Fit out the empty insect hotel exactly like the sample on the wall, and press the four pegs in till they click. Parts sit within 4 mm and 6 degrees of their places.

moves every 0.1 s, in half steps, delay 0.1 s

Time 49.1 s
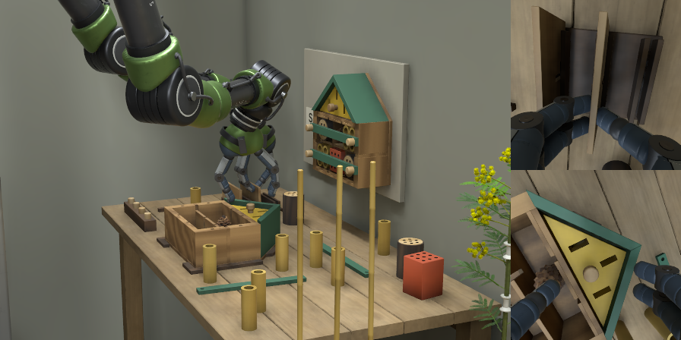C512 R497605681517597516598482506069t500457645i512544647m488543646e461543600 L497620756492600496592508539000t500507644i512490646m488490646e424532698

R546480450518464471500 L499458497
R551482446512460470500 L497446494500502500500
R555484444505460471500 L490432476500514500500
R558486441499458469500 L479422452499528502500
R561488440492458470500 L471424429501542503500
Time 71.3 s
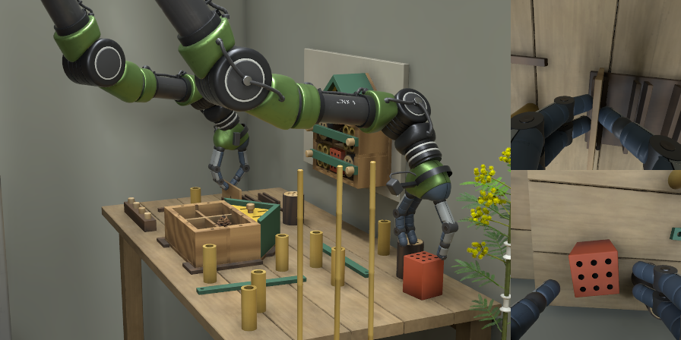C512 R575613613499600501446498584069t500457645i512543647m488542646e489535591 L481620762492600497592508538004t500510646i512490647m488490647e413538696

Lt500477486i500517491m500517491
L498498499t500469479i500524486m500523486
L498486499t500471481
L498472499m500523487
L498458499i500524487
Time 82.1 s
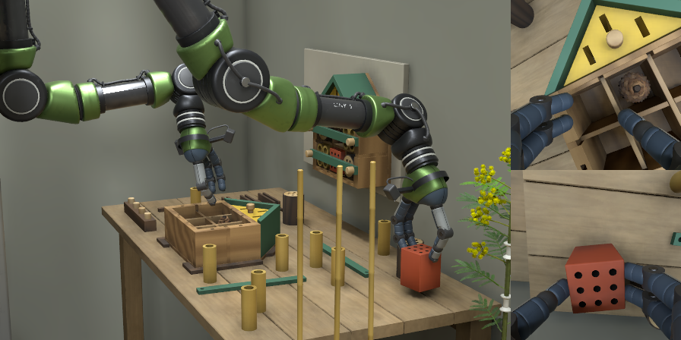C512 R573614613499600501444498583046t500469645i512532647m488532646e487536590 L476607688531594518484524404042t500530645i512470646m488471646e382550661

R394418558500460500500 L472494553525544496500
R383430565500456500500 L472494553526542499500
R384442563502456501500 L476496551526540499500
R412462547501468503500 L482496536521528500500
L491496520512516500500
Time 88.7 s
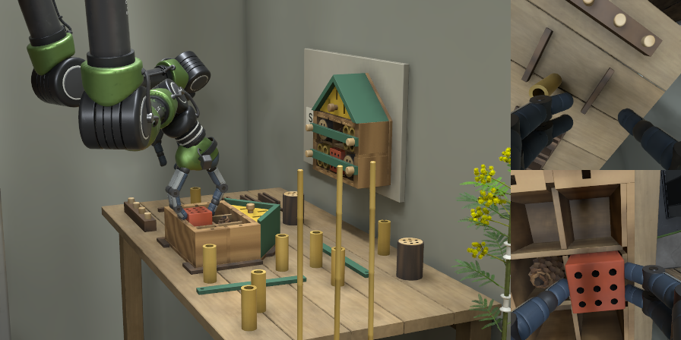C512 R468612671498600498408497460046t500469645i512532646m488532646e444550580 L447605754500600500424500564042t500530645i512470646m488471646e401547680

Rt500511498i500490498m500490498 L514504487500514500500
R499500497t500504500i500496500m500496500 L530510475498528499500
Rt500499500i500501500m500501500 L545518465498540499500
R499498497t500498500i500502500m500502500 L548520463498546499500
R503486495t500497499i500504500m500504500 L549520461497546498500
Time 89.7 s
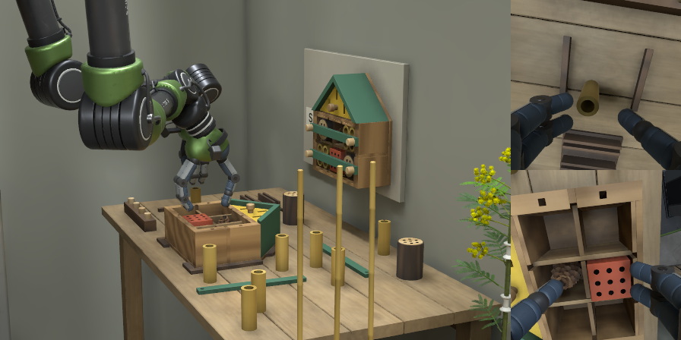C512 R476607669497600498407497464065t500459645i512541647m488541646e445550579 L461612745501600497458503591042t500530645i512470646m488471646e401547676

R631474450501520498500
R635480447500520500500
R637484448498520499500
R637488448499520497500
R639492449499520497500
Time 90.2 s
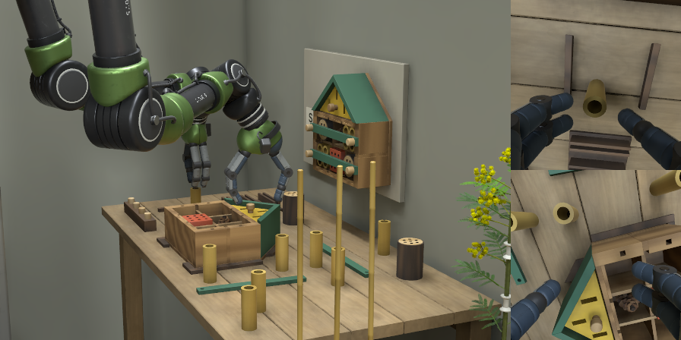C512 R503602660497600499403496477067t500457645i512542647m488542646e448550579 L462613744501600497461503592042t500530645i512470646m488471646e401547676

R640496448499520497500
R639500449501520498500
R638502447501520498500
R637506448501518498500
R637508448499520497500 L498498499
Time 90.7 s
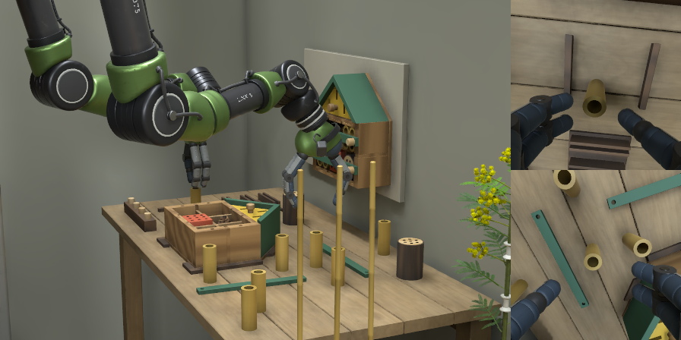C512 R531602650497600499400497491067t500457645i512542647m488542646e456548584 L462613744501600497461503592042t500530645i512470646m488471646e401547676

R637514448499520497500
R637518448499520497500
R636526450501520498500
R630532452501518498500
R610542459501516498500
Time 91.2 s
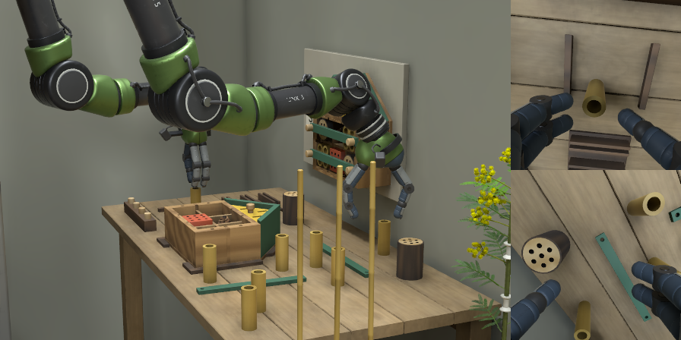C512 R559606641497600500400497505067t500457645i512542647m488542646e471543590 L462613744501600497461503592042t500530645i512470646m488471646e401548676

R582548468499514497500
R548536479
R522520489
hold
hold
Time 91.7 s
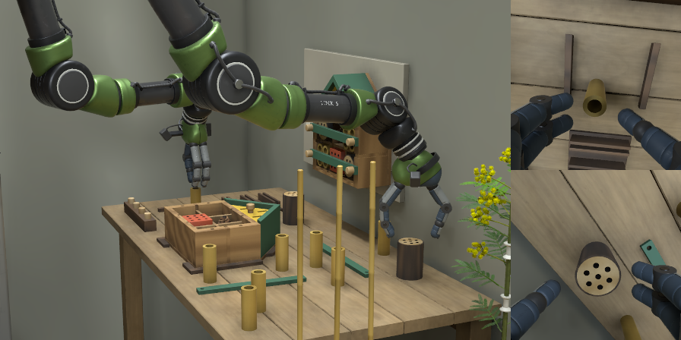C512 R573613635497600500401497512067t500457645i512542647m488542646e485537594 L462613744501600497461503592042t500530645i512470646m488471646e401548676

hold
hold
hold
hold
R497498501
hold
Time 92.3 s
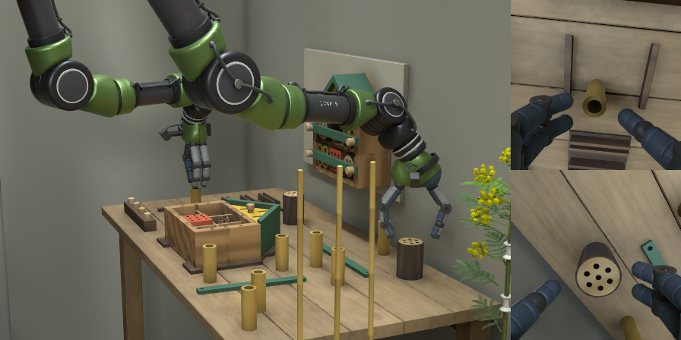C512 R573613636498600500401498512067t500457645i512542647m488542646e485537594 L462613744501600497461503592042t500530645i512470646m488471646e401548676

hold
hold
L498520499t500497500i500504500m500504500
L498538499t500496500i500505500m500505500
L498538499
Lt500496500i500505500m500505500
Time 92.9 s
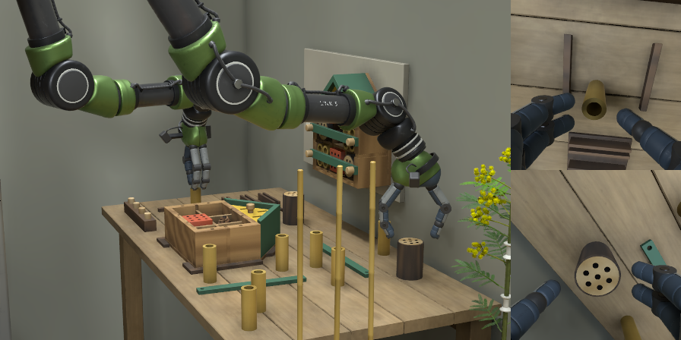C512 R573613636498600500401498512067t500457645i512542647m488542646e485537594 L462615744501600497461503592038t500528645i512473646m488474646e401547676

L499508497t500496500i500505500m500505500
Lt500496500m500505500
Lt500496500i500505500m500505500
Lt500496500i500504500m500505500
Lt500496500i500504500m500505500
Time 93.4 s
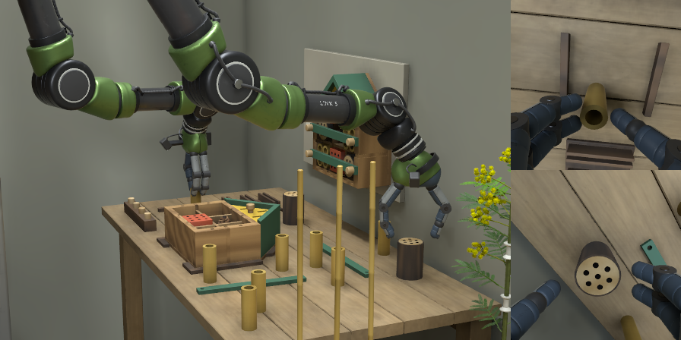C512 R573613636498600500401498512067t500457645i512542647m488542646e485537594 L462619744501600497461503592025t500522645i512479646m488480646e401547676

L498496499t500496500i500505500m500505500
L497482494502502501500t500499500m500505500
L497466485i500501500m500501500
L495446460500504500500t500496499i500502499m500503499
L493434432500504500500t500492497i500504498m500504498
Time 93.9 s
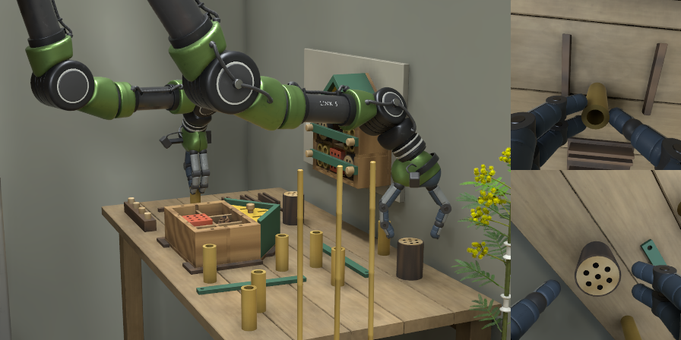C512 R573613636498600500401498512067t500457645i512542647m488542646e485537594 L462617743501600498461502592019t500520645i512483647m488485647e400548675

L489430405500506500500t500491497i500505498m500506498
L488432387500508500500m500506497
L486438378500508500500i500506498m500507497
L487444371497508501500
L487452369497508501500t500492498
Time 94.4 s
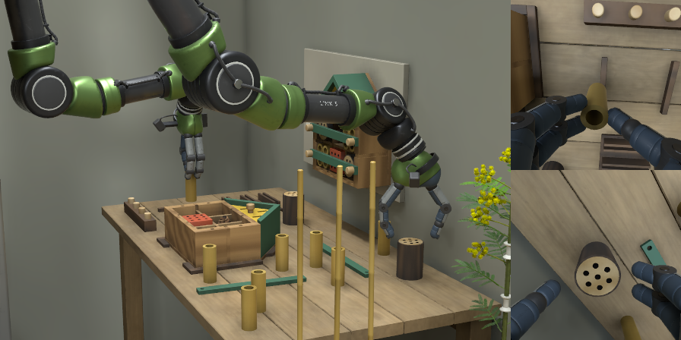C512 R573613636498600500401498512067t500457645i512542647m488542646e485537594 L461604725501600498465502594017t500518645i512483646m488485646e391550666

R497498501 L486458366497508501500
L484468365497508501500
L485478368497510501500
L488496387
L489512413498506499500
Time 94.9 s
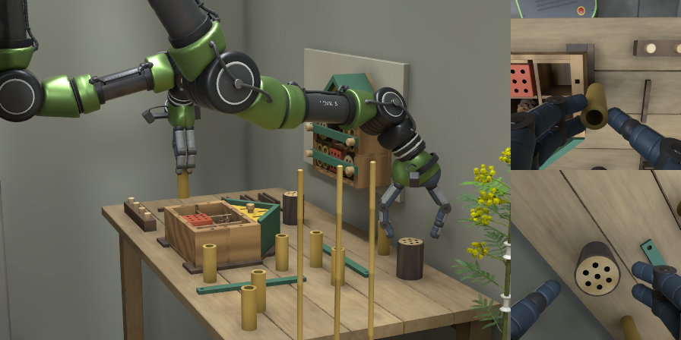C512 R573613636498600500401498512067t500457645i512542647m488542646e485537594 L458596699501600498471502596017t500518645i512483646m488485646e380550661

L493516448
hold
hold
L499500497
R498498499
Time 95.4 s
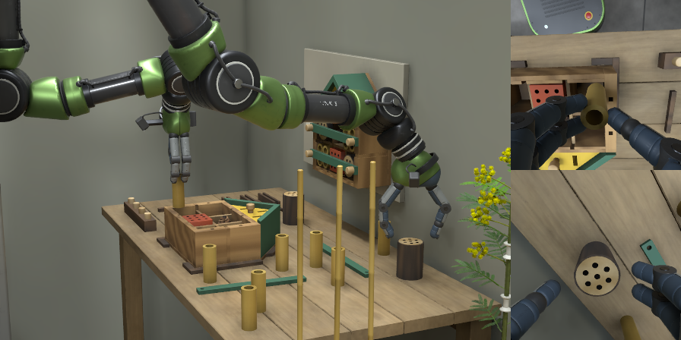C512 R573613636498600500401498512067t500457645i512542647m488542646e485537594 L457597688501600497473503596017t500518645i512483646m488485646e376550660

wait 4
L497498501
hold
hold
L501500498
L505502496501500503500
hold
L502502497
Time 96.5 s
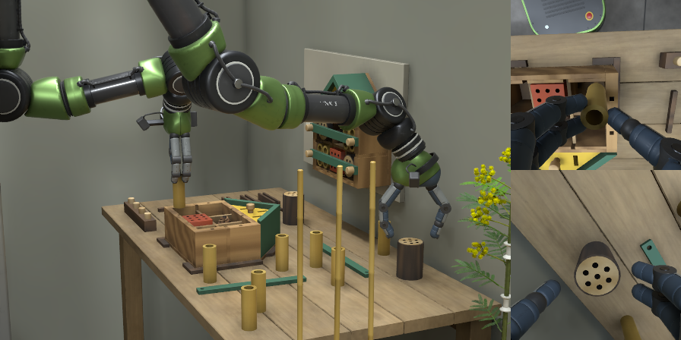C512 R573613636498600500401498512067t500457645i512542647m488542646e485537594 L458597687500600497473503596017t500518645i512483646m488485646e377550660

hold
L498502499
L498506499
L498514499
L497530501
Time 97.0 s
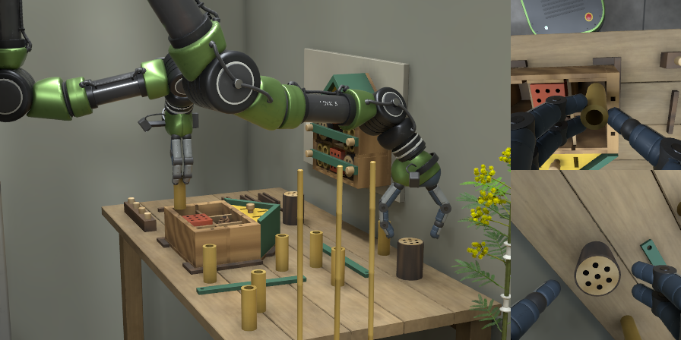C512 R573613636498600500401498512067t500457645i512542647m488542646e485537594 L458598687500600497473502596017t500518645i512483646m488485646e378550661

L496542500
L495554502
L493558501
L493554501
L495542502
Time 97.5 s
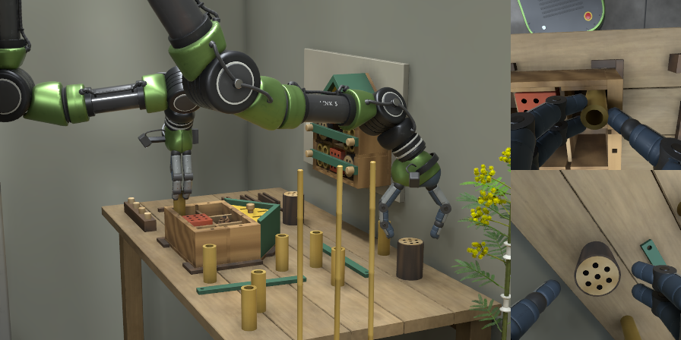C512 R573613636498600500401498512067t500457645i512542647m488542646e485537594 L458608687499600497473502596017t500518645i512483646m488485646e377550660

L496524500
hold
hold
hold
R497518498t500504500i500496500m500496500 Lt500494498i500505499m500505499
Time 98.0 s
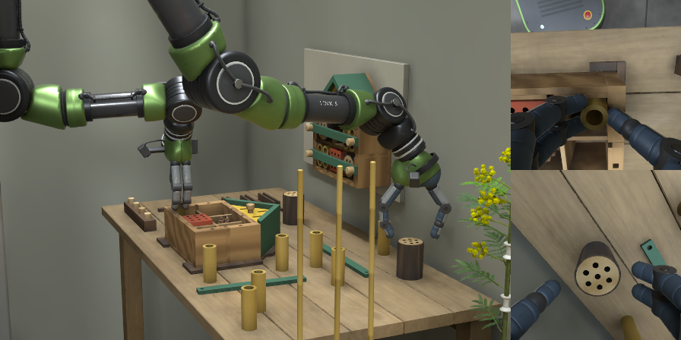C512 R573613636498600500401498512067t500457645i512542647m488542646e485537594 L458612688500600497473502596017t500518645i512483646m488485646e377550660

R496536500502500501500t500505500i500495500m500495500 L498498499t500498500i500502500m500502500
R494536499t500505500i500495500 Lt500501500i500499500m500499500
R497522498t500505500i500495500m500495500 L498496499t500502500i500498500m500498500
Rt500505500i500495500m500495500 L497488501t500503500i500496500m500497500
R498500499t500505500i500495500m500495500 L496478503500502500500t500504500i500495500m500496500
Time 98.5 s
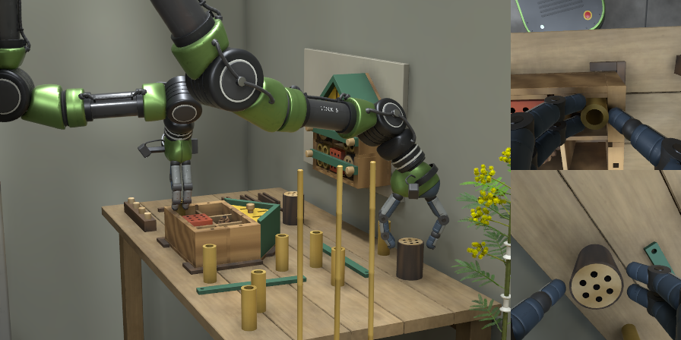C512 R573618636497600500401497512056t500463645i512536647m488536646e486536595 L458612687500600497473502596021t500520645i512482647m488483647e377550660

Rt500505500i500495500m500495500 L495472520500508500500t500512500i500488500m500487500
Rt500505500i500495500m500495500 L494470540501514498500t500519500i500481500m500479500
Rt500505500i500495500m500495500 L490474568501522498500t500519500i500481500m500479500
Rt500505500i500495500m500495500 L488476587501528498500
Rt500502500i500498500m500499500 L484482601503532499500
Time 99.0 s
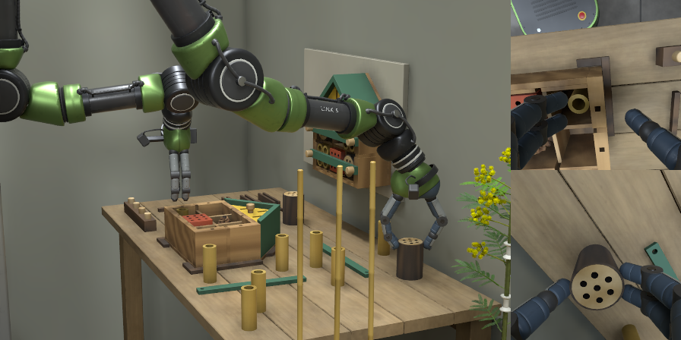C512 R573618636497600500401497512044t500469645i512530647m488530646e486536595 L457607694500600497481503598059t500539646i512463647m488463647e376550660

R496496500t500508498i500494499m500495499 L483486608503532499500
R493482501t500514496i500490497m500490498 L483492608504532500500
R483466502t500516495i500488497m500488497 L482494609504534500500
R461446508i500487497m500487497 L483498608504534500500
R432434515 L482498609504534497500
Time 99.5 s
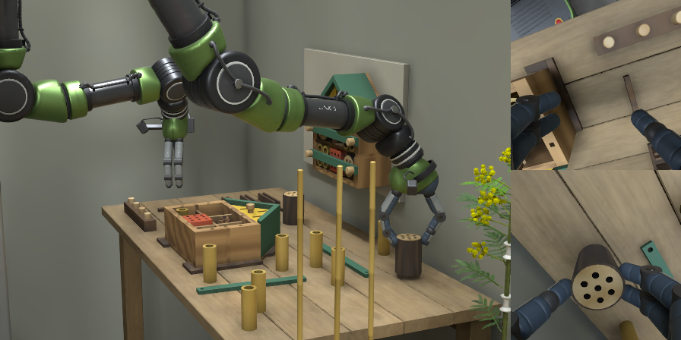C512 R572615636497600500401497512042t500471645i512530647m488530646e485537594 L453605716499600498504502600067t500543646i512459647m488459647e377550658

R406428520 L482500605504532497500
R388430524 L484500594504530497500
R377438527 L488500567503522499500
R372446527 L494498536503512499500
R370454528
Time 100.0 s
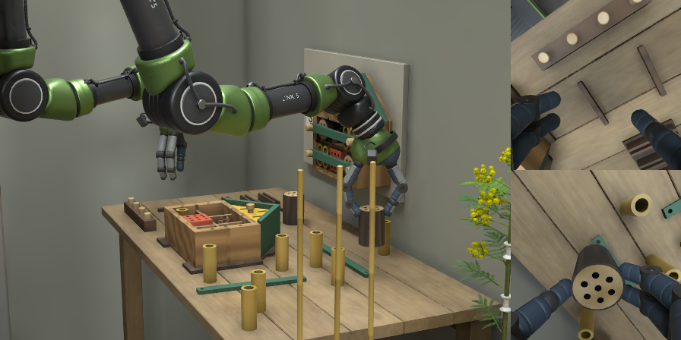C512 R552602641498600501401498512042t500471645i512530647m488530646e469544589 L450605735500600499524501597067t500543646i512459647m488459647e381550660

R367458528
R367464528
R364468529
R364474529
R363478531
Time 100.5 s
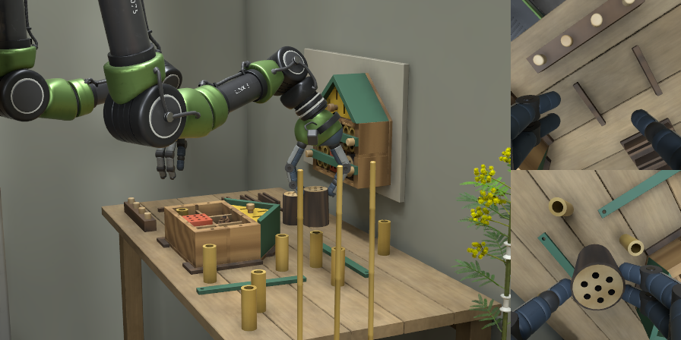C512 R526594646498600501401498512042t500471645i512530647m488530646e455549583 L450605735500600500525500597067t500543646i512459647m488459647e382550661

R363482531
R363486531
R362492530
R363498531
R364508529
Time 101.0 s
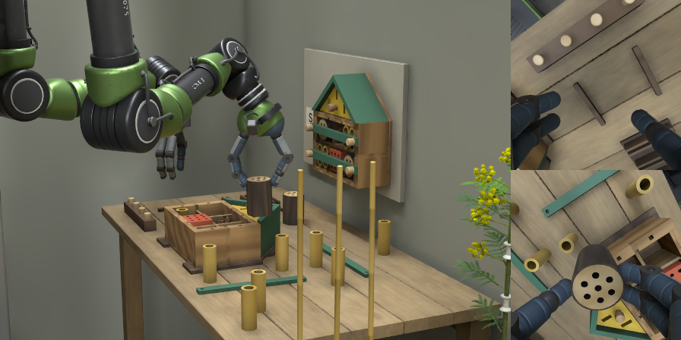C512 R498591652498600501401498512042t500471645i512530647m488530646e447550577 L450605735500600500525500597067t500543646i512459647m488459647e382550661

R371518529
R391528523
R419534517
R451528509500500500500
hold
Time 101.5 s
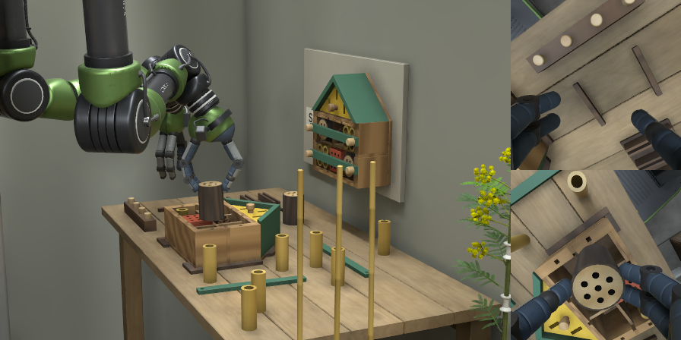C512 R476596657498600500401498512042t500471645i512530647m488530646e444550575 L450605736500600500525500597067t500543646i512459647m488459647e382550661

hold
hold
hold
R499500497503500504500
R501502498503500506500
R502502497
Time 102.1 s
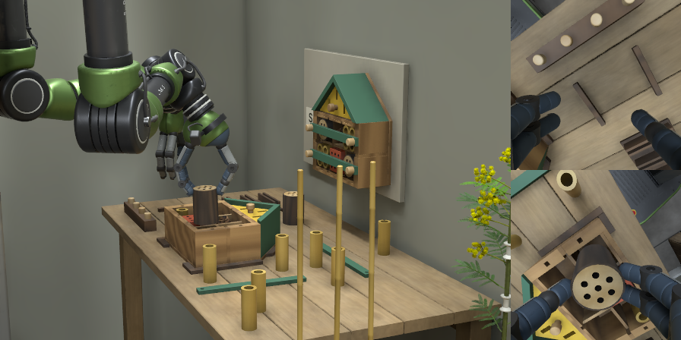C512 R474597658497600501401497512042t500471645i512530647m488530646e444550575 L450605736500600500525500597067t500543646i512459647m488459647e382550661

R501504498
R499508497
R498516499
R499530497
R499544497
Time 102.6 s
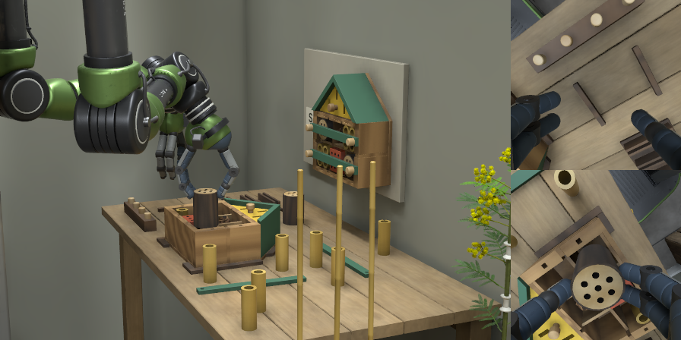C512 R474599658495600502401495512042t500471645i512530647m488530646e444550574 L450605736500600500525500597067t500543646i512459647m488459647e382550661

R497558496
R499562497
R498556499
R498542499
R498524499
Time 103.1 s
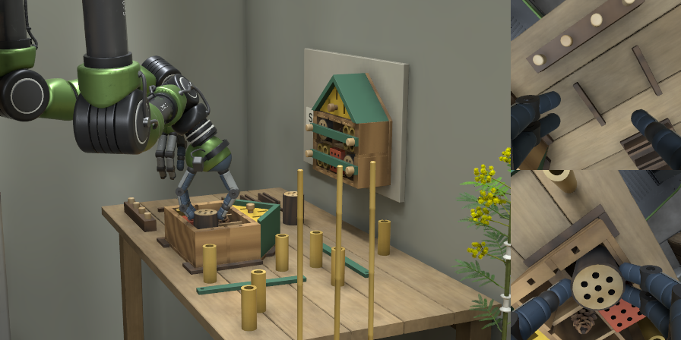C512 R474611658495600501401495512042t500471645i512530647m488530646e444550574 L450605735500600500525500597067t500543646i512459647m488459647e382550661

hold
R499502497
hold
hold
Rt500507499i500493499m500493499 L541496496497510496500
R499500497t500499500i500499500m500499500 L583494491496520491500
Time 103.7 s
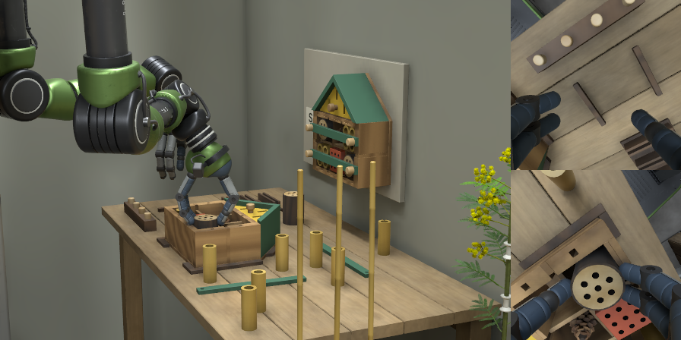C512 R474613658495600502401495512041t500471645i512530646m488530646e444550574 L450605735500600500525500597067t500543646i512459647m488459647e382550661

Rt500499500i500502500m500502500 L620492487495526488500
R499498497t500498500i500503500m500503500 L631494484495528488500
R505486496500498500500t500498500i500504500m500504500 L635494484493530487500
R513472493500494500500 L635494484493530487500
R543462485500482500500t500498500 L634496486493530487500
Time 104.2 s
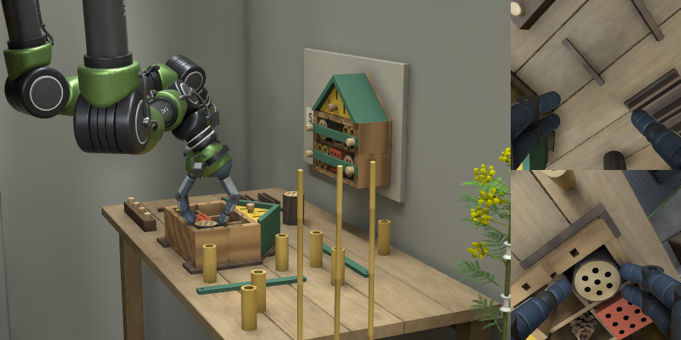C512 R475612658495600502401495512047t500468645i512532646m488532647e444550574 L472604734506600497540501592067t500543646i512459647m488459647e392550668

R576462474501470498500t500498500 L635498484493528487500
R607472464499458497500 L634504486491528488500
R625486458499452497500 L635510484491528488500
R633500455499448497500 L632518485491528488500
R632512457500450496500 L627528486491528488500
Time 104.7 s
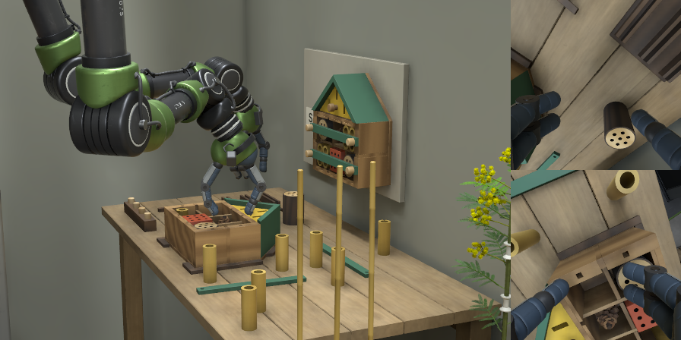C512 R490606653495600500401495491051t500466645i512533646m488534647e444550571 L499605731512599489558502581067t500543646i512459647m488459647e409545678

R613530463500456496500 L603542489492524491500
R587542471500464496500 L576550492495518493500
R552536481 L541540496
R524522490502488497500 L517522498499504497500
hold
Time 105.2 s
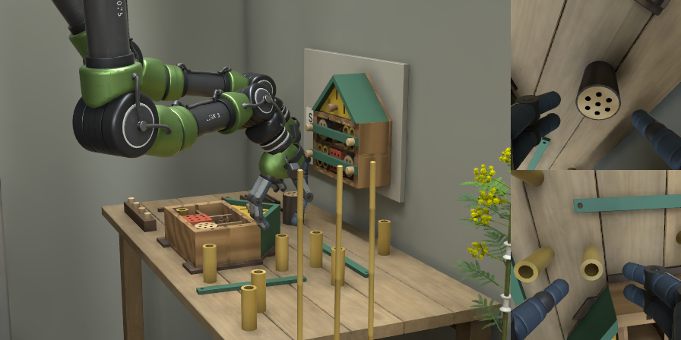C512 R511612647496600498407496463051t500466645i512533646m488534647e445550572 L520613729515597482570502571067t500543646i512459647m488459647e426536686

hold
L497498498
hold
R498510499t500504500i500495500m500495500
R498530499
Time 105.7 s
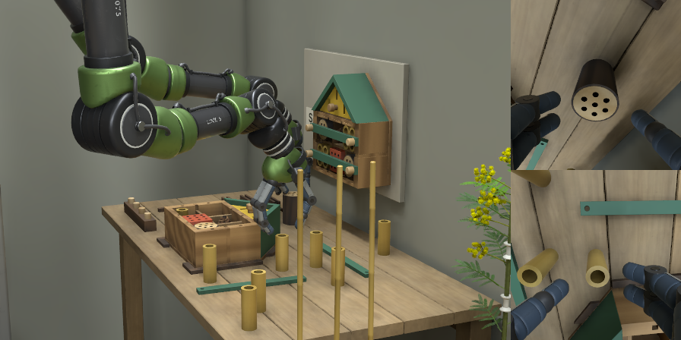C512 R512613646497600499408497461051t500466645i512533646m488534647e445550571 L520614729516597482571502571067t500543646i512459647m488459647e427535686

R497538498t500504500m500495500
R497530498t500504500i500495500m500495500
Rt500504500i500495500m500495500
Rt500504500m500495500
Rt500504500i500496500m500495500
